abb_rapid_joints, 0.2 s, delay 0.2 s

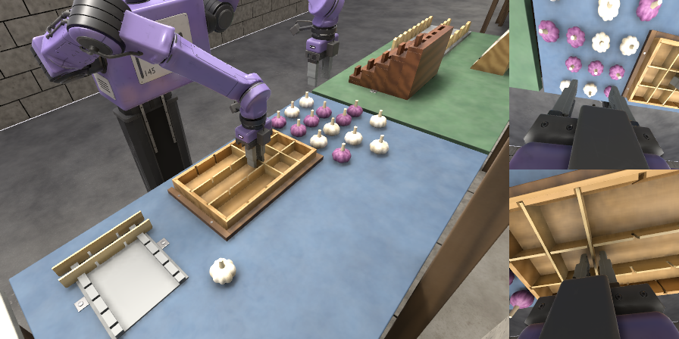R joints 118 -2 47 92 -39 -59 85, 449 31 34, 0 0 -100, 2 -100 0, 22. L joints 165 24 -2 116 -14 -59 28, 442 328 172, 0 0 -100, 2 -100 0, 60. Torso joints 709. Base. Camera 933 -426 582, -55 51 -66, 71 70 -5
T_ROB_R: MoveAbsJ [117.7,-1.8,47.1,92.2,-39.5,-59.4,85.3], vmax, fine, tool0;
T_ROB_R: g_MoveTo 21.8;
T_ROB_L: MoveAbsJ [164.9,24.4,-2.1,115.7,-14.0,-59.5,27.9], vmax, fine, tool0;
T_ROB_L: g_MoveTo 60.0;
Set_torso [709.1];
Set_base [0.0,0.0,0.0];

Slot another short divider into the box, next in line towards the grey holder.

T_ROB_R: MoveAbsJ [118.7,-1.3,47.6,92.7,-38.5,-60.4,85.3], vmax, fine, tool0;
T_ROB_L: MoveAbsJ [165.0,24.4,-2.1,115.8,-14.0,-59.5,27.9], vmax, fine, tool0;
